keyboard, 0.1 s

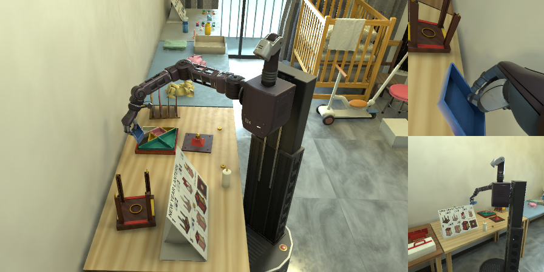R -333 1001 1384, 12 99 0, -64 8 -76, 0, tips 15 38 102, 17 50 103, 2 44 101, -8 34 56, -18 33 50. Base. Camera 1226, 1 59 81, 100 -2 0

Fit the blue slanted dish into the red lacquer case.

> a8 f15 w17 e4 j1
